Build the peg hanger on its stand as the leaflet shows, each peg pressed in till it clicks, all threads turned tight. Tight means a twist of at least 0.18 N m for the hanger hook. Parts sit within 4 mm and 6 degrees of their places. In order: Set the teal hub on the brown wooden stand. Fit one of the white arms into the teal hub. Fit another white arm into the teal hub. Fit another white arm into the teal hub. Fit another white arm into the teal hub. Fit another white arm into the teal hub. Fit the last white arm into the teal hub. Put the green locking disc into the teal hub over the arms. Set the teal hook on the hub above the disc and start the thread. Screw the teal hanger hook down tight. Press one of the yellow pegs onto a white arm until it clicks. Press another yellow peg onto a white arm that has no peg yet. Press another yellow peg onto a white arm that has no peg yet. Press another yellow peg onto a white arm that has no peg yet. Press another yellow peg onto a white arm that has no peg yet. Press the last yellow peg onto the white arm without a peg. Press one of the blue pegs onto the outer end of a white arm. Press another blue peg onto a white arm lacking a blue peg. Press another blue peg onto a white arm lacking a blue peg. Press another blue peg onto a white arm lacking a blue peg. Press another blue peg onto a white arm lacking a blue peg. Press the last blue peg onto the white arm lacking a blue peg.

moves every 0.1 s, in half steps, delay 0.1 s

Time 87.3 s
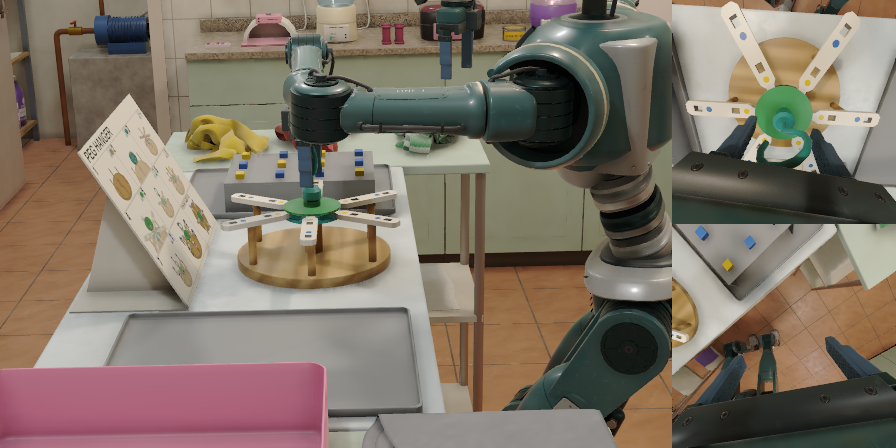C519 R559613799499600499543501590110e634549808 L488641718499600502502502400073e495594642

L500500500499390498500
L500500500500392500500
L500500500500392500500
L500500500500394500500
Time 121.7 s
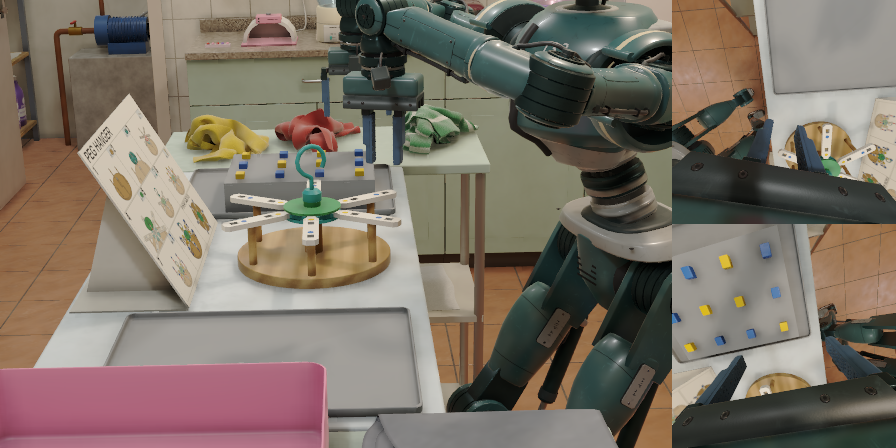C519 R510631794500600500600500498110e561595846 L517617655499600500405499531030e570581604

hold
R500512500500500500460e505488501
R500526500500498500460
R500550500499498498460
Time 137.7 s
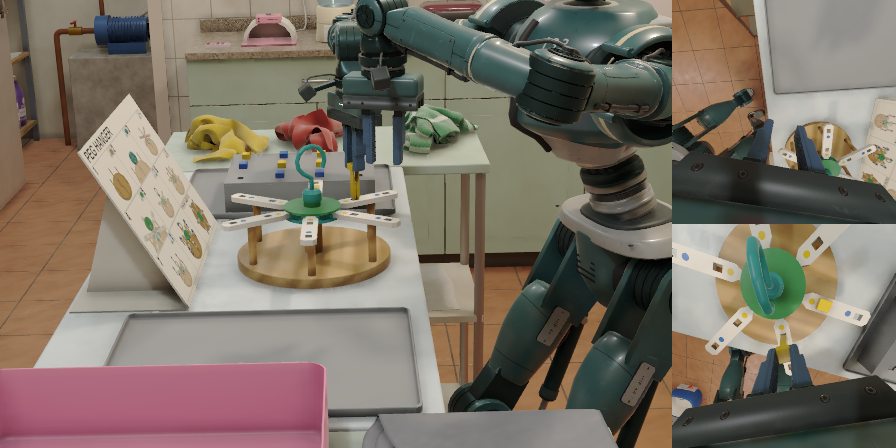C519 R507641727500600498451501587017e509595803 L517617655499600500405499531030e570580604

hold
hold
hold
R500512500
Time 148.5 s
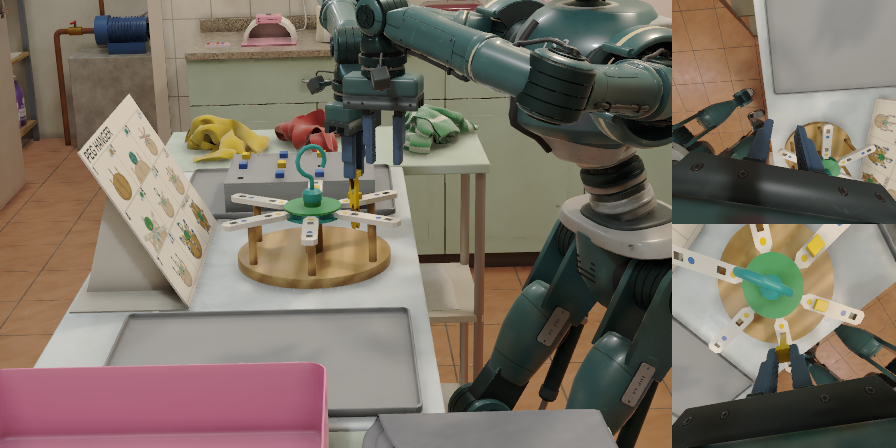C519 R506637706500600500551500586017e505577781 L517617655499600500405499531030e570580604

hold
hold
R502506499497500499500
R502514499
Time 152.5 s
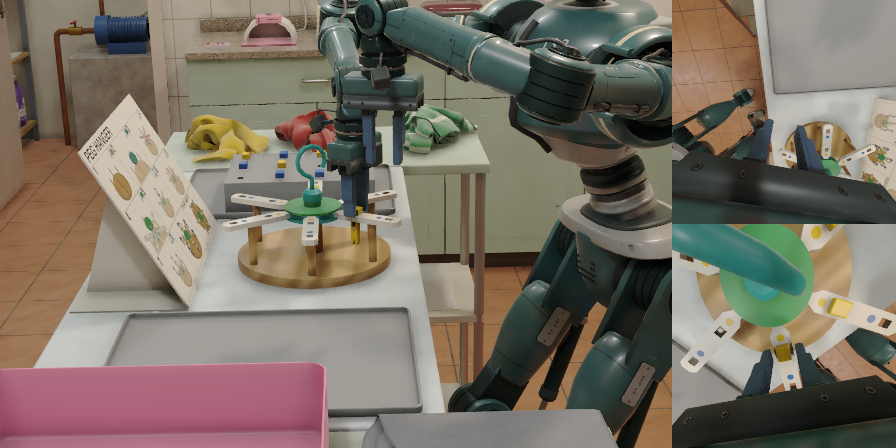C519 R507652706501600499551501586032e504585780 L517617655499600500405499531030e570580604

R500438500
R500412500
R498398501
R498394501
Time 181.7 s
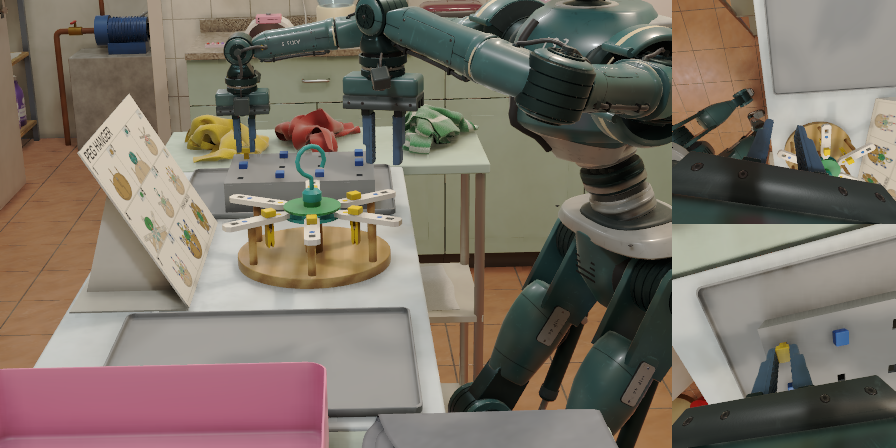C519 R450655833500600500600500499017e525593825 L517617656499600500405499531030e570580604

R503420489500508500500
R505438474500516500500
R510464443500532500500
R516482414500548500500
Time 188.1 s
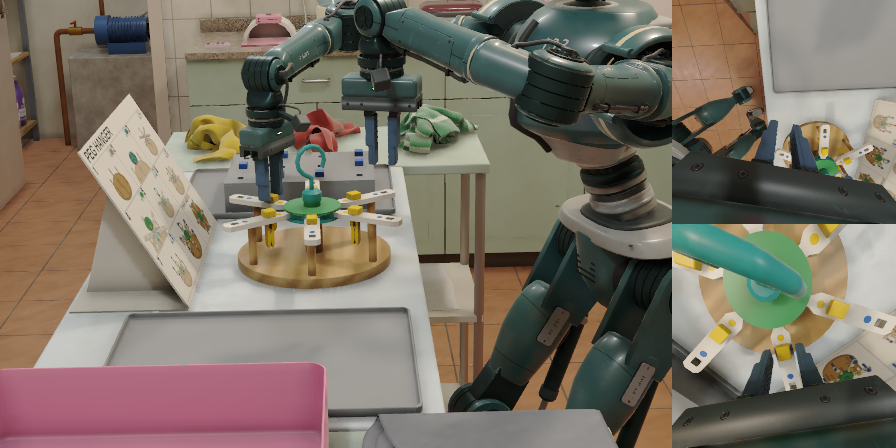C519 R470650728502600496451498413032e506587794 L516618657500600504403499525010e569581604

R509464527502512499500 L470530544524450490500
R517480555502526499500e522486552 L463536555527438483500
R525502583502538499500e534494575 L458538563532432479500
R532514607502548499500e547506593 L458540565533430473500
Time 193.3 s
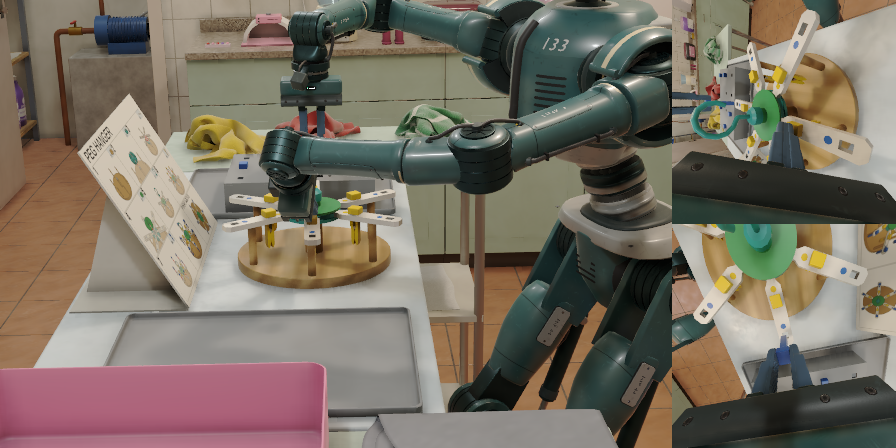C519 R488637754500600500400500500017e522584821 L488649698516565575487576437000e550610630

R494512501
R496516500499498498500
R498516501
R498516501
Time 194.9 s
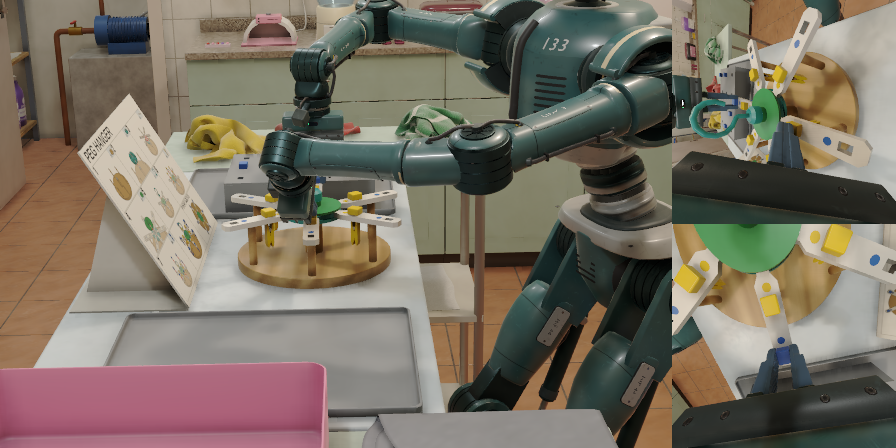C519 R489654754501600500400501502017e521589821 L488649698515564575487577437000e550610630

R503524501
L503506501499500498500
R503520501 L503500501
R503514501 L500496500
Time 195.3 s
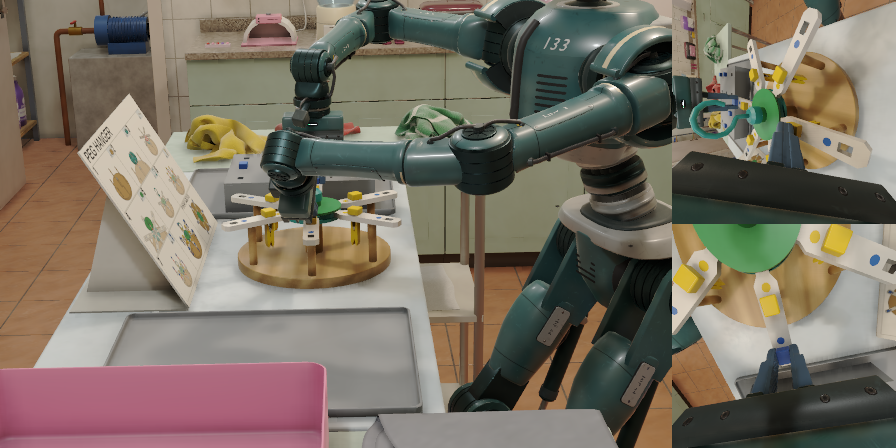C519 R489654754500600500400500502017e521589821 L488649698515564575487577437000e550610629

R503510501
R502504499
R502500499 L500498500
R502498499
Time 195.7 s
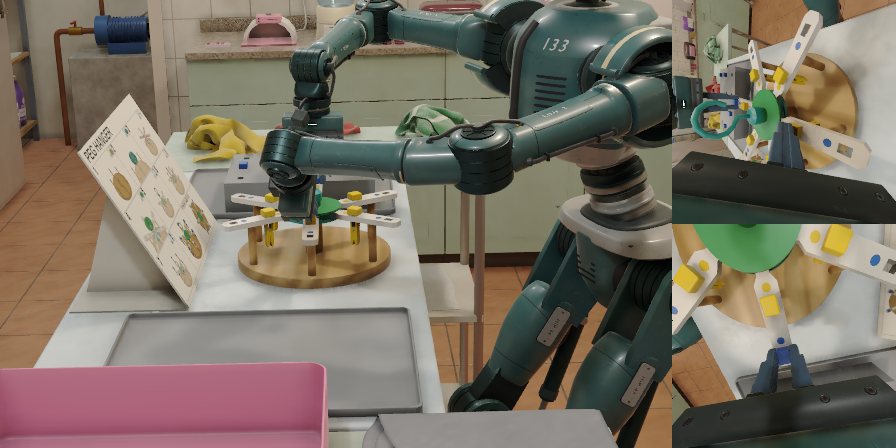C519 R489654754501600500400501502017e521589821 L488648698516564575487576437000e550610629

R502494499
R500492500
hold
hold
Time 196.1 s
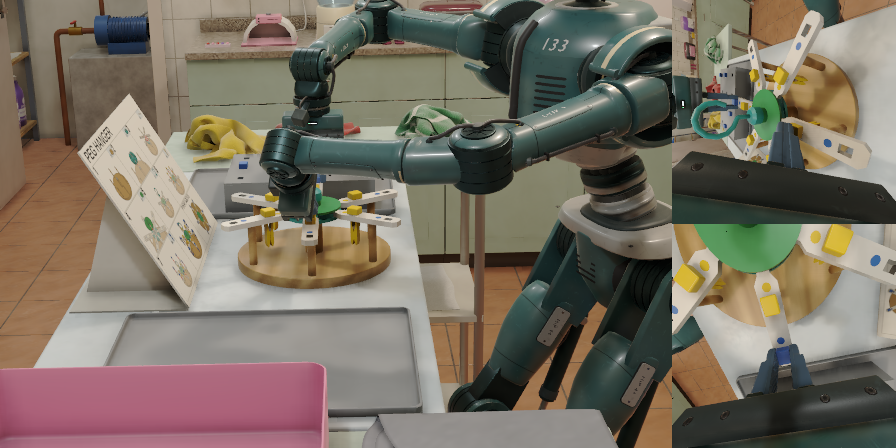C519 R489653754501600501400501502017e521589821 L488648698516564575487576437000e550610629

hold
R500502500
R502506499497500499515
hold
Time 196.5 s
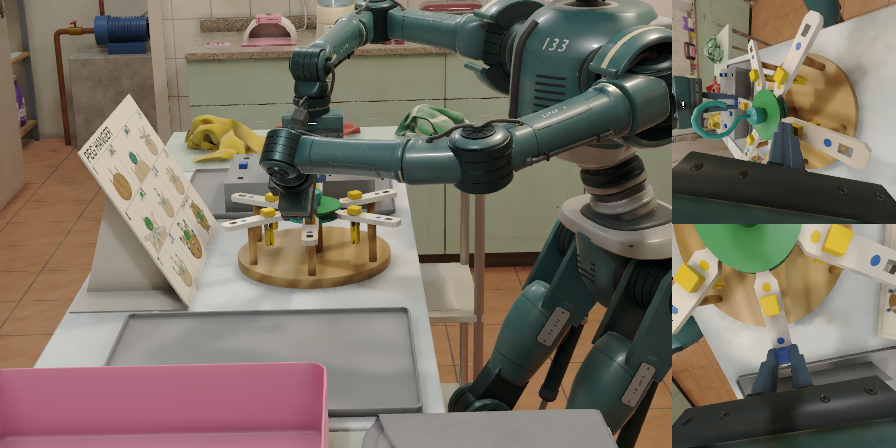C519 R489654754501600500400501502019e521589821 L488648698516564575487576437000e550610629

hold
hold
R500498500
R500486500e502486499
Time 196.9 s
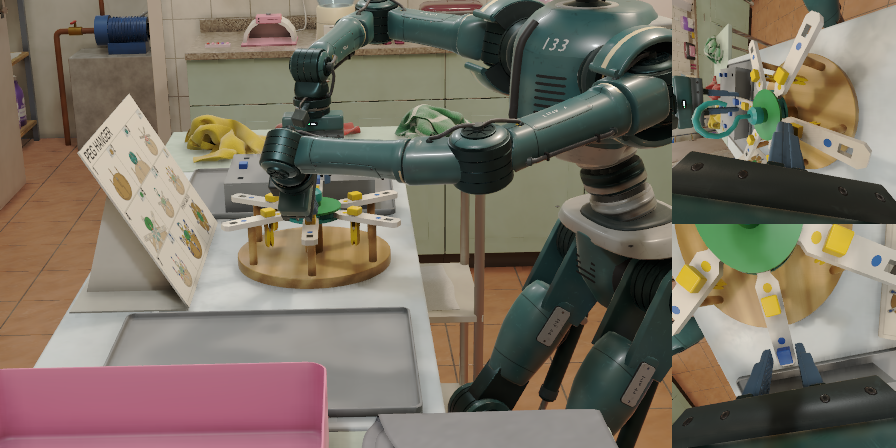C519 R489654754502600499400502502032e521589821 L488648698516564575487576437000e550610629

R498472501500498500500e502482499
R495462508501482502500e506490506
R492464519500462500500e509496511
R488482531500438500500e513502513
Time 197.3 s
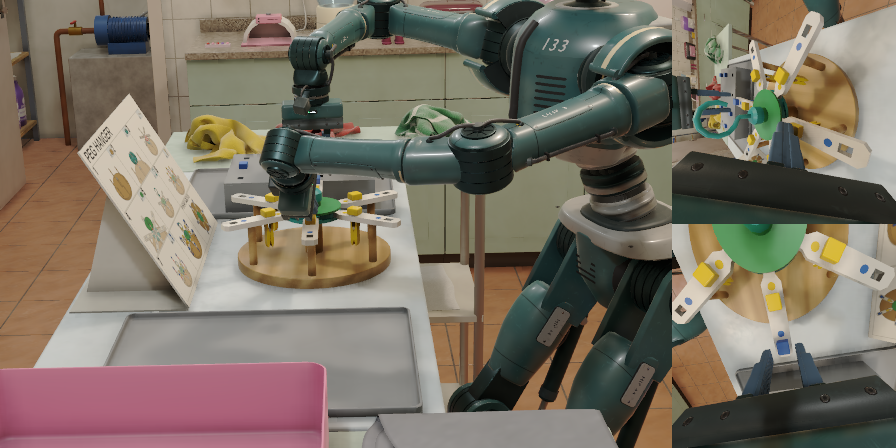C519 R488647756501600499401501488032e523587822 L488648698516564575487576437000e550610629

R481500537500418500500e515506517
R478510541500406500500e519506519
R479510543500404500500
R481510542500404500500
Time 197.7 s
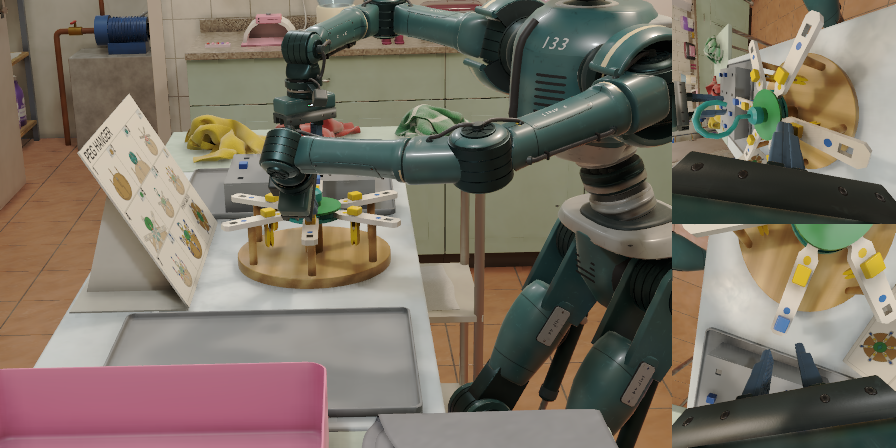C519 R484648765501600499428500430032e526588826 L488649698516564575487576437000e550610629

R481508542500404500500
R481510542502404499500
R481510542502404499500
R481510542499406498500
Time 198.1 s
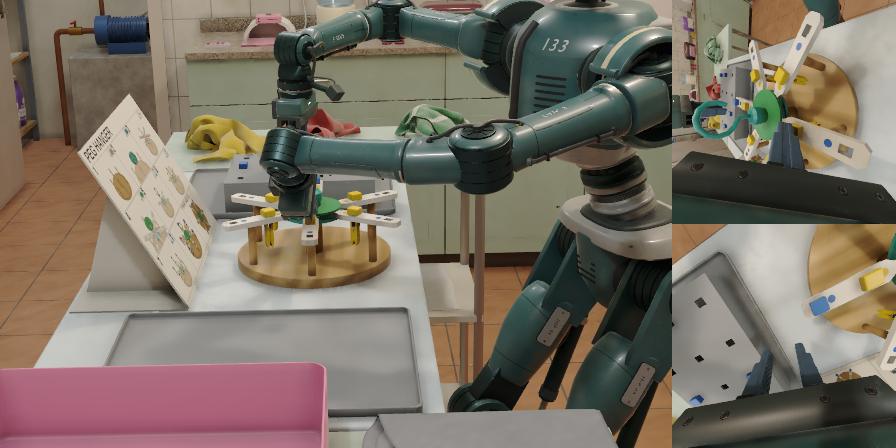C519 R480650774501600500491500400032e530590829 L488648698516564575487576437000e550610629

R481508542499406498500
R481508542500404500500e513498511
R478510541500404500500
R478510541500404500500
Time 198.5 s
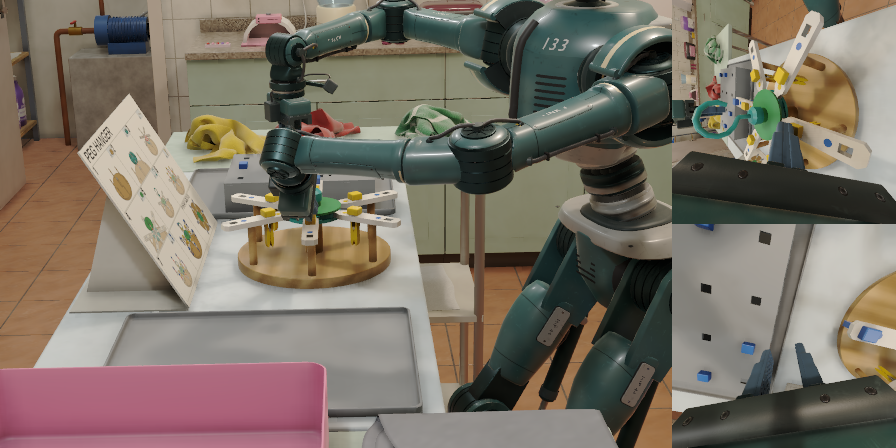C519 R476651783500600500558499419032e532591831 L488648698516564575487576437000e550610629

R481510542500404500500
R481510542500404500500
R482508539502410499500
R485506533502426499500
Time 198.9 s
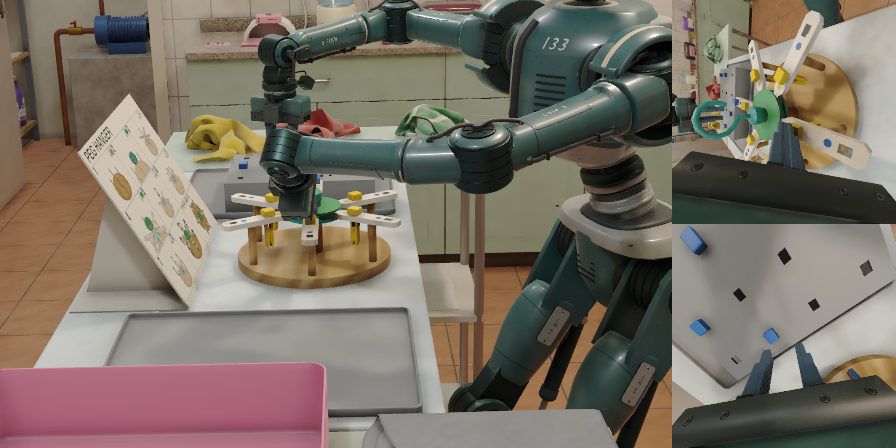C519 R471654792500600500597500475032e534592833 L488648698516564575487576437000e550610629

R490504522500448500500
R495504510500474500500
R498502504
hold
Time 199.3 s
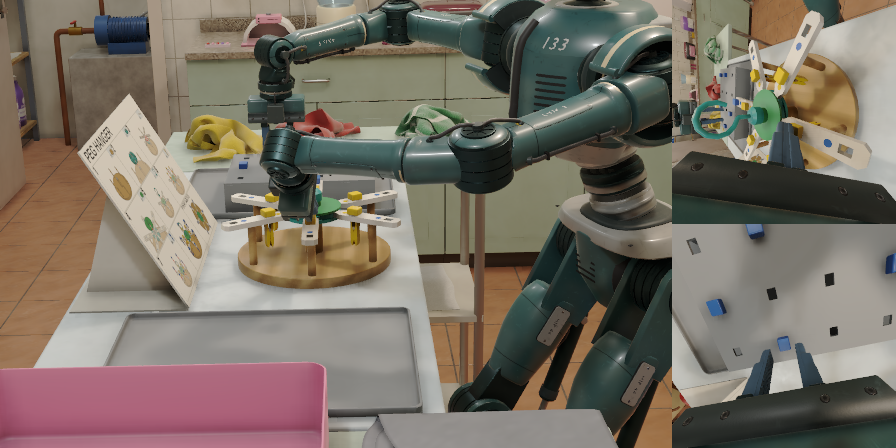C519 R470654795500600500600500499032e534593833 L488648698516564575487576437000e550610629

R500500500500500500500
hold
hold
R503508501
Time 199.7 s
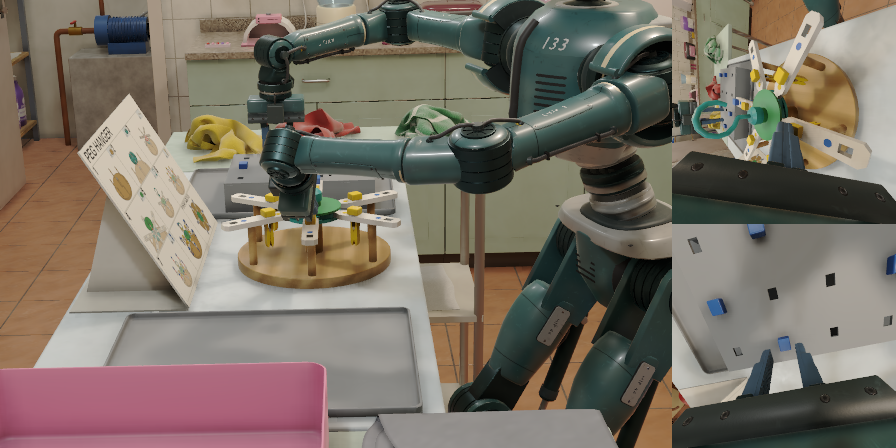C519 R470654795500600500600500499032e534593833 L488648698516564575487576437000e550610629

R503518501
R501528502
R501530502
R500528500
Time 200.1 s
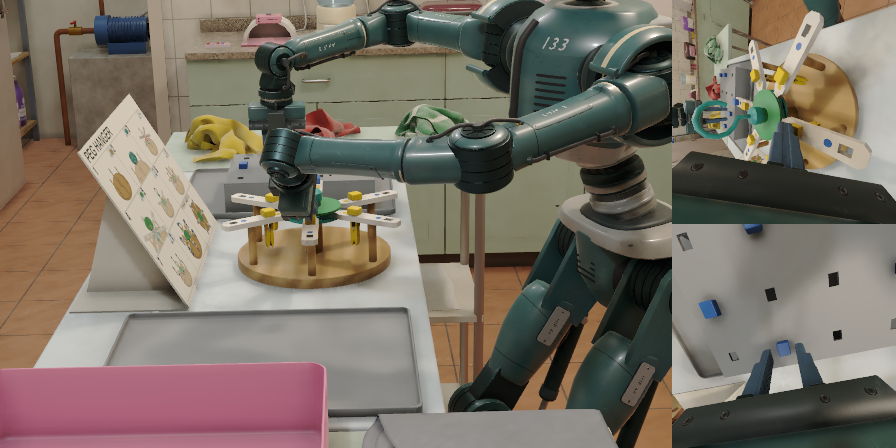C519 R470659795500600500600500499032e534594833 L488648698516564575487576437000e550610629

R500522500
hold
R500502500500500500468
R500500500
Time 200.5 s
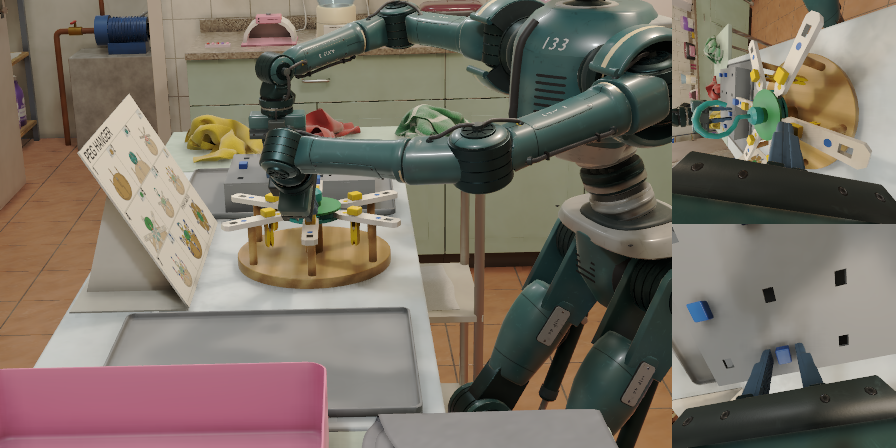C519 R470662795500600500600500499026e534594833 L488648698516564575487576437000e550610629

hold
hold
R500498500
R500484500
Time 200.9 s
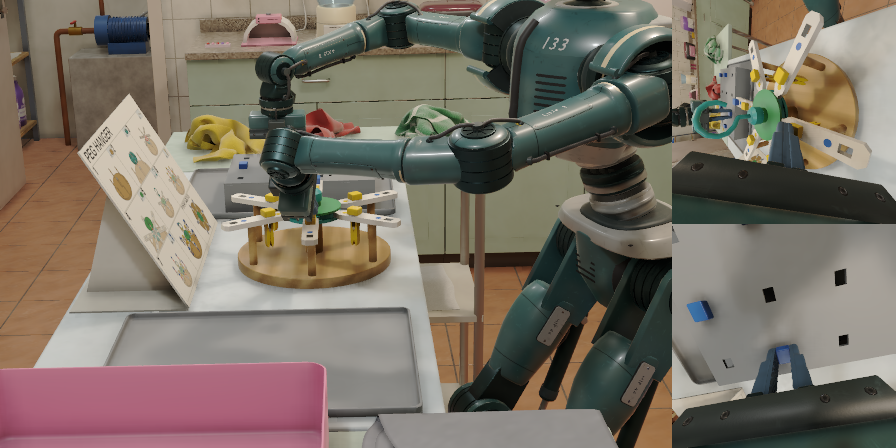C519 R470662795500600500600500499017e534594833 L488648698516564575487576437000e550610629

R500464500
R500436500
R501416497e505480501
R509420488500490500500e503478501
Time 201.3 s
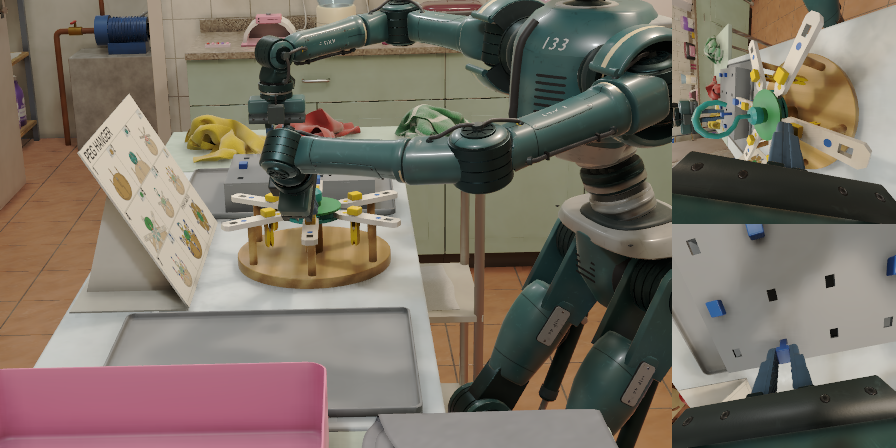C519 R470650795500600500600500499017e535592833 L488648698516564575487576437000e550610629

R521440473500474500500
R543464448501448497500
R562480428501428497500
R575484411500412500500
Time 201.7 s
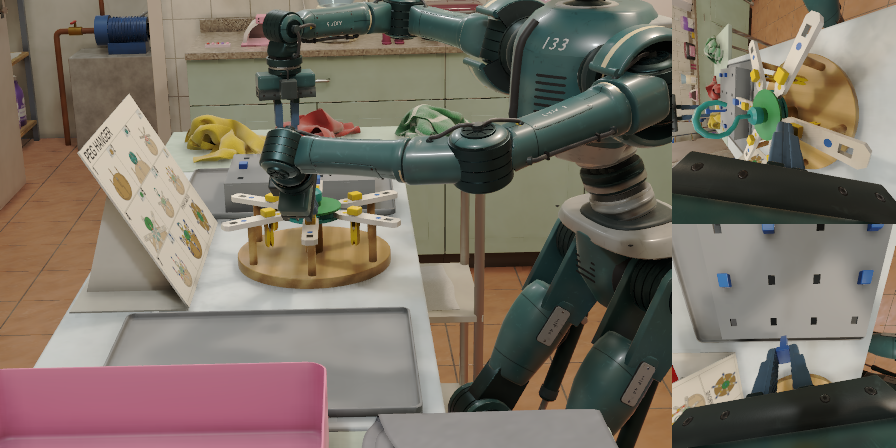C519 R479640785500600500594500534017e535590834 L488648698516564575487576437000e550610629

R580484405499406498500
R583484401501402497500
R583484401501402497500e467482473
R581482402499402498500e461474463
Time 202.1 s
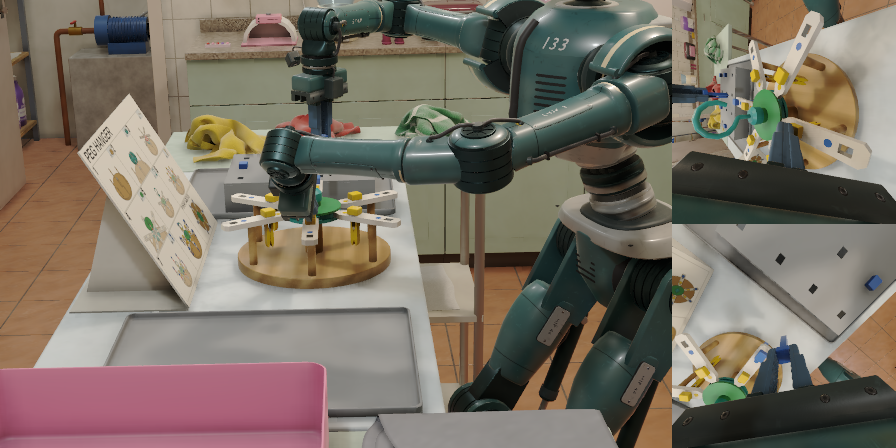C519 R496637764499600501549500587017e531588830 L488648698516564575487576437000e550610629

R581482402499402498500
R581484402501404497500
R579486406501408497500
R566492420498424497500e455476436
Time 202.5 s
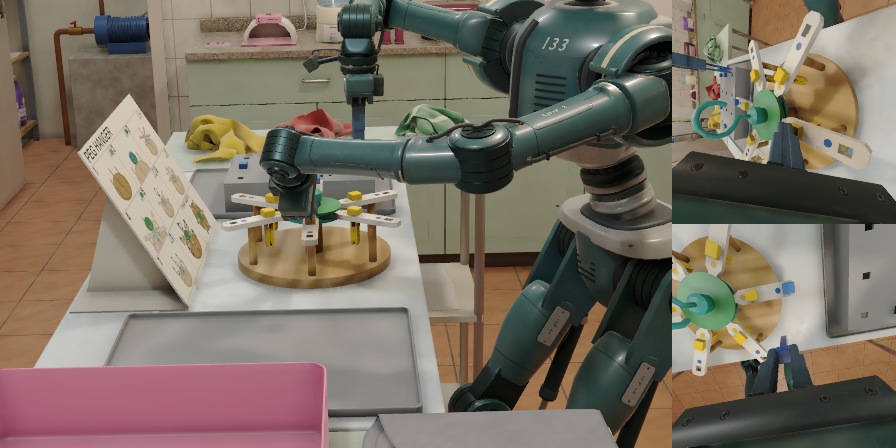C519 R514633743499600501480499598017e520582818 L488648698516564575487576437000e550610629

R550502440498442497500
R529516464499464498500
R513526483500484500500
R504518495
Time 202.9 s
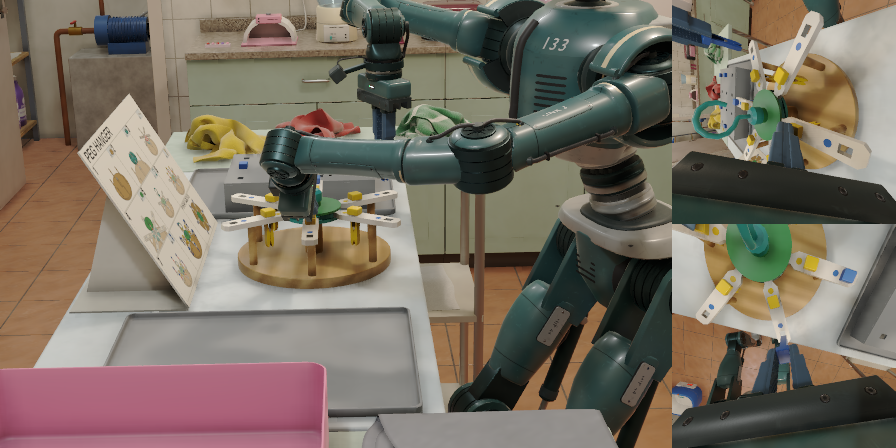C519 R521636735500600500452500588017e514581809 L488648698516564575487576437000e550610629

hold
hold
R501506502497498499500
R502514503496498500500
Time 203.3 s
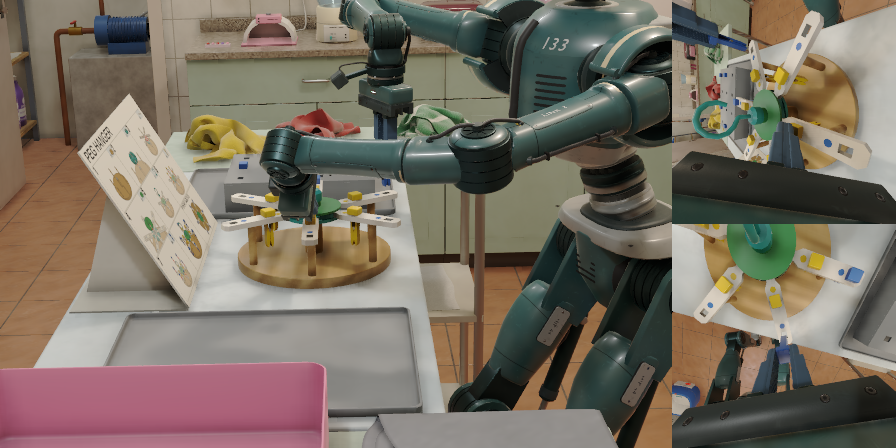C519 R521637735500600500452500588017e514581810 L488648698516564575487576437000e550610629

R502518503496500500500
R501518502
R500516500
R500514500
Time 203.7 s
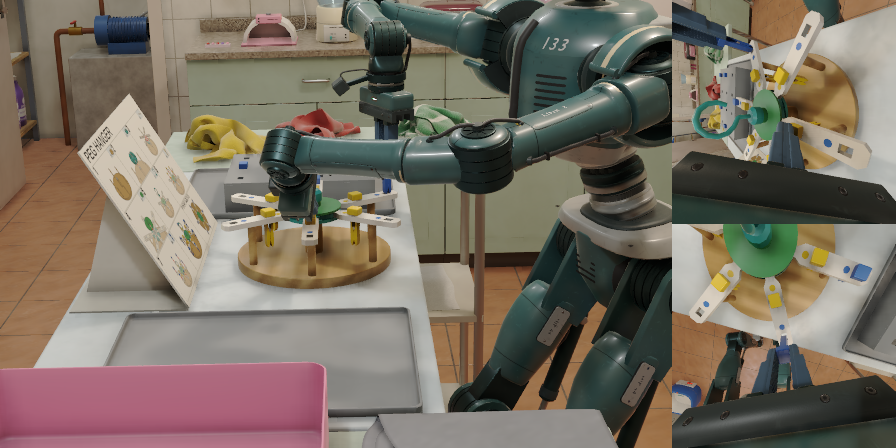C519 R521641735500600498452502588017e515584811 L488648698516564575487576437000e550610629

R500508500
hold
hold
hold
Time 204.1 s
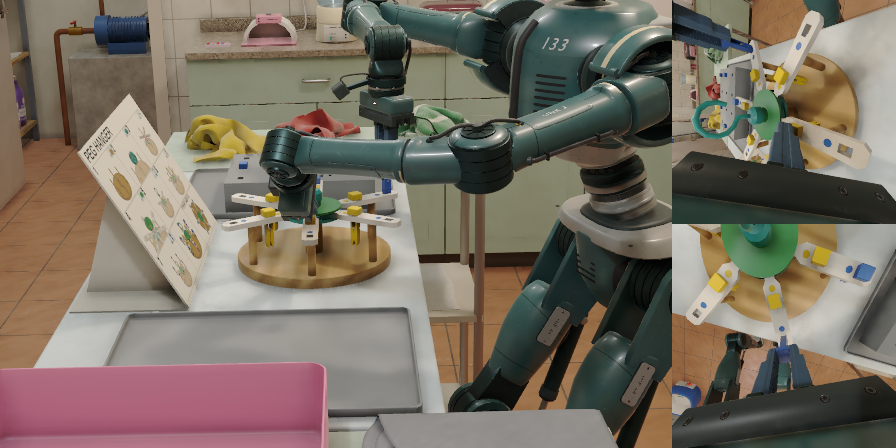C519 R521642735500600498452502588017e515584811 L488648698516564575487576437000e550610629

hold
hold
hold
hold
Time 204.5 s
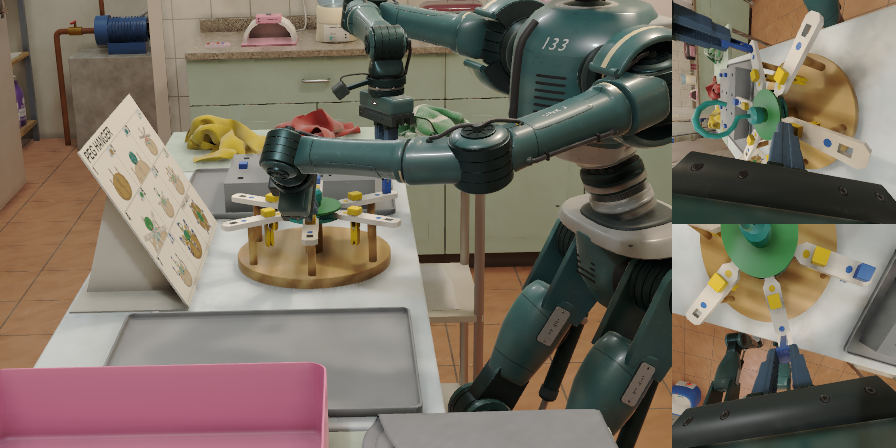C519 R521642735500600498452502588017e515584811 L488648698516564575487576437000e550610629

R503512501 L500506500
R503524501 L500510500
R503538501499498498500 L500508500
R503548501
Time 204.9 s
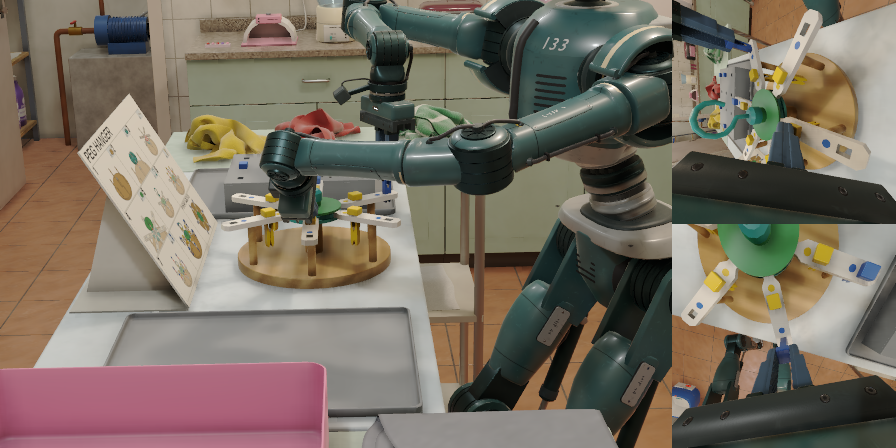C519 R521646735498600497451502587017e514586811 L488649698515564575487577437000e550610629

R503548501
R503540501e496510493
R504530502
R504522502
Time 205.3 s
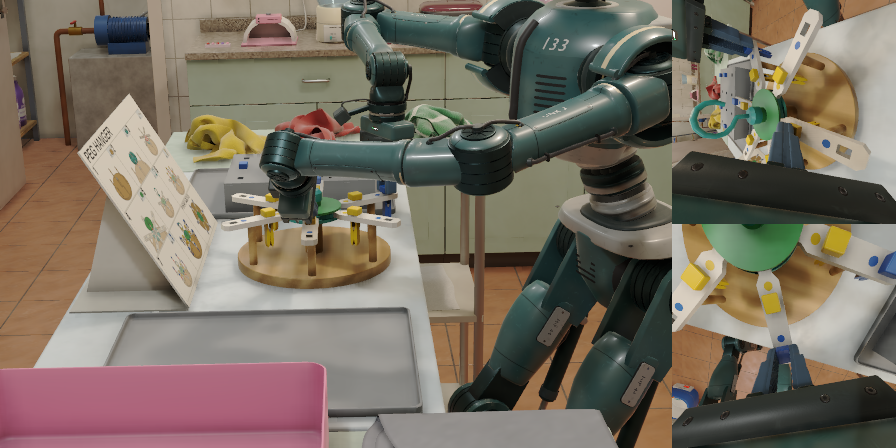C519 R521654735499600497451502587017e514589811 L488649698515564575487577437000e550610629

R504520502
R504518502
R504512502 L500502500
R504504502 L500496500
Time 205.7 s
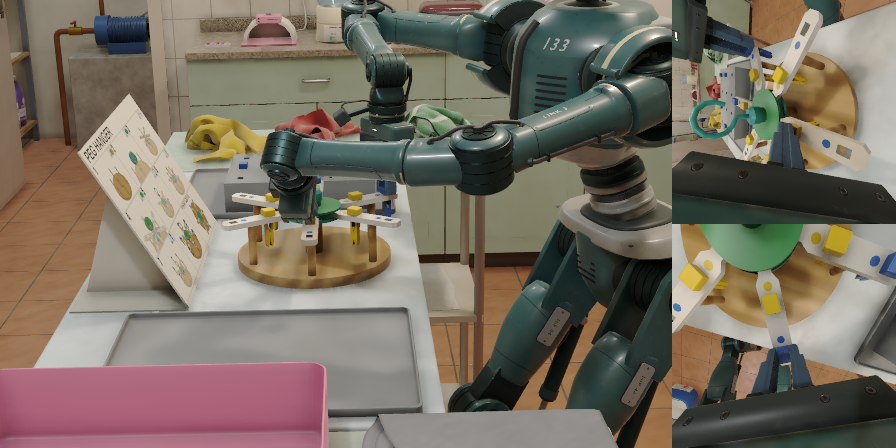C519 R521654735499600497451502587017e514589811 L488649698515564575487577437000e550610629

R504500502
R504496502 L500496500
R504494502
R504492502
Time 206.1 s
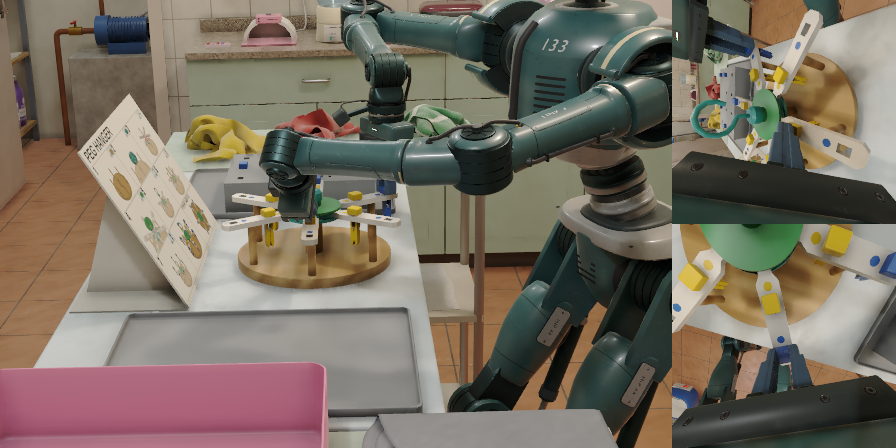C519 R521653735500600497451502587017e514589811 L488648698516564575487576437000e550610629

hold
R503494501
hold
hold
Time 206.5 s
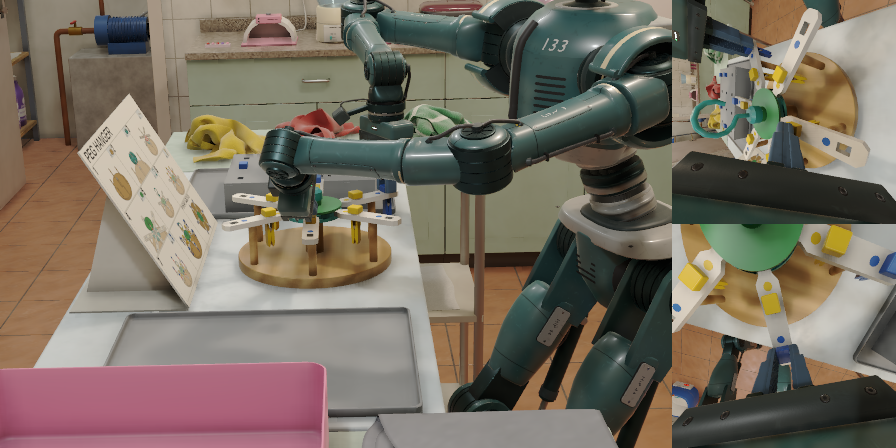C519 R521653735500600497451503587017e514589811 L488648698516564575487576437000e550610629

R503500501
R503504501501500502515
R503504501
hold
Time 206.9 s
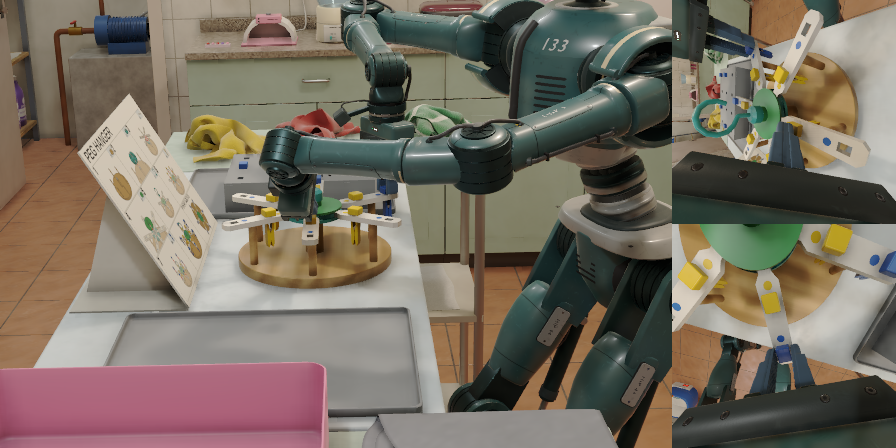C519 R522654735500600498451502587029e514589810 L488648698516564575487576437000e550610629

hold
R499498498
R499486498
R499472503
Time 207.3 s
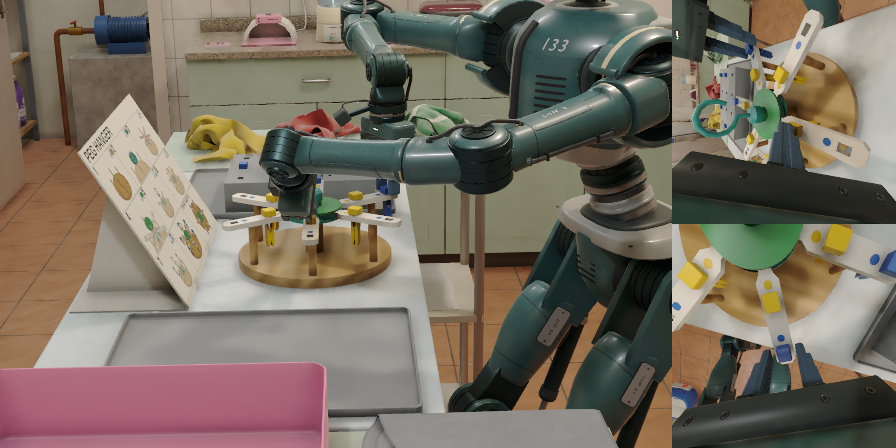C519 R522652735500600498451502587032e514589810 L488648698516564575487576437000e550610629

R498462513500510500500
R496464528500522500500
R491480555499542498500
R489500582499562498500
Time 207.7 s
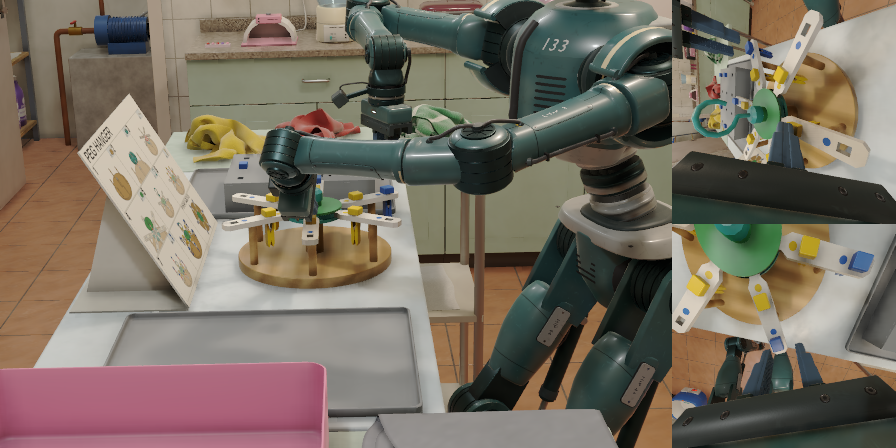C519 R521646741500600497466502594032e519587818 L488648698516564575487577437000e550610629

R486512604501580497500 L501500502
R483516615502590499500
R484516617502592499500
R483514620502592499500
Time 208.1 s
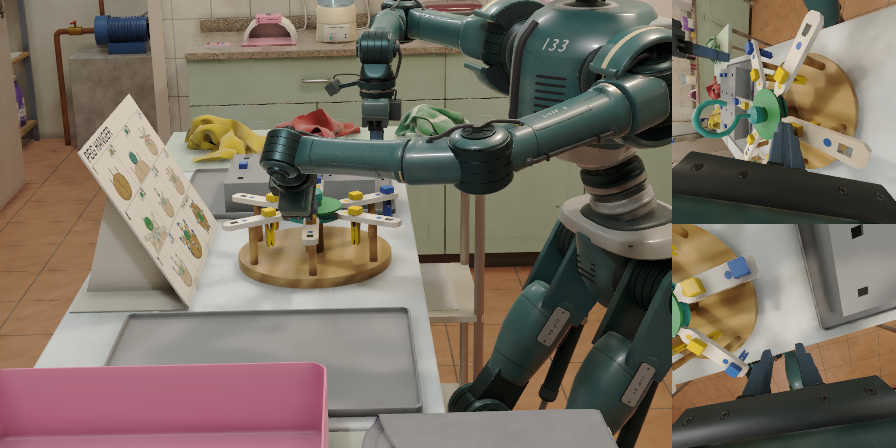C519 R517649765500600498529502596032e541593838 L488648698516564575487576437000e550610629

R482514621502592499500
R483514620502592499500
R483516620502592499500e598522523
R482514618502592499500e584522515
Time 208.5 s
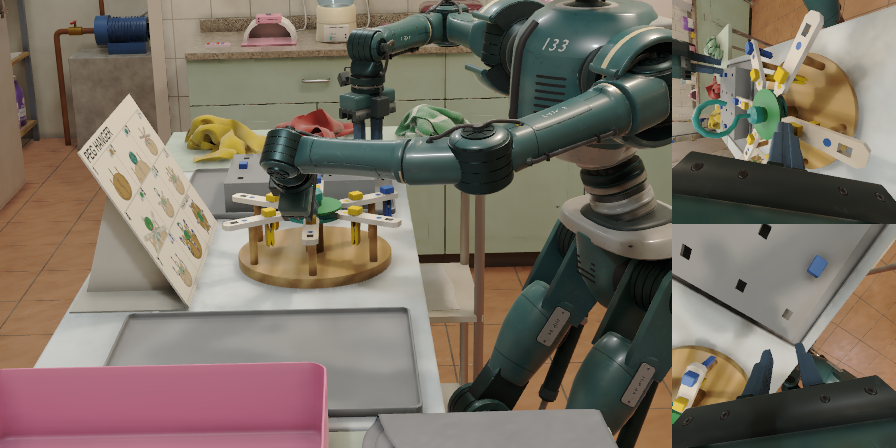C519 R514652791500600499584501555032e565598846 L488648698516564575487576437000e550610629

R483514608503584501500e569516510
R488512592503570501500e546510503
R490508565502550499500
R493504539502530499500
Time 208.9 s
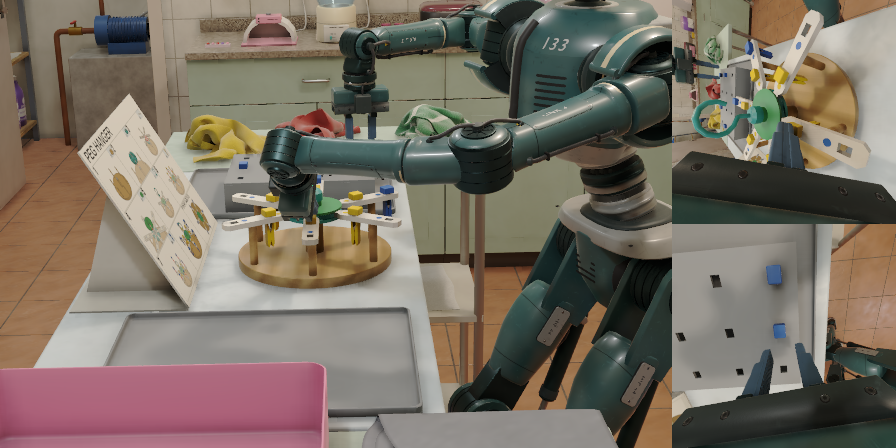C519 R511654811500600499600500505032e576600848 L488648698516564575487576437000e550610629

R497502518503514501500
hold
hold
hold
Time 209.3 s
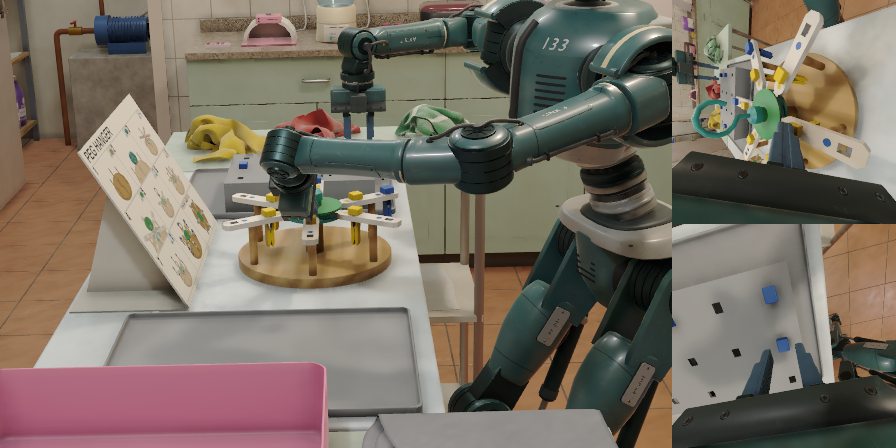C519 R511654813500600500600500498032e577600848 L488648698516564575487576437000e550610629

hold
R500508500
R498518501
R498528501
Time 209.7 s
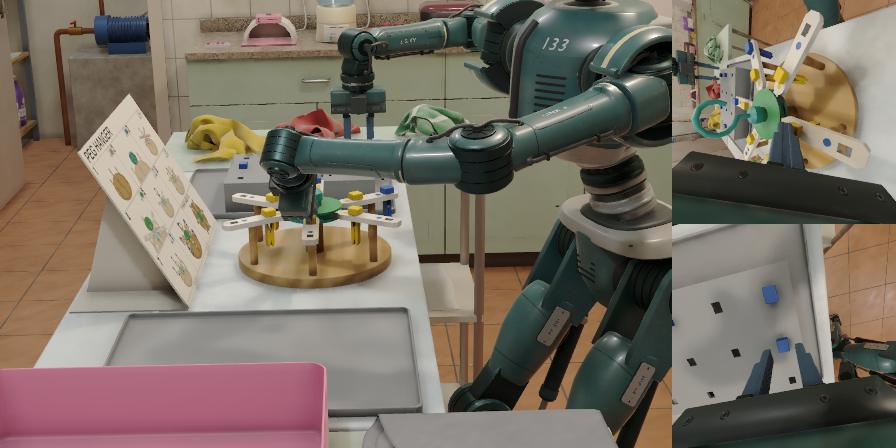C519 R511656813500600500600500499032e577600848 L488648698516564575487576437000e550610629

R500532500
R500528500
R500520500498500501500
R500510500
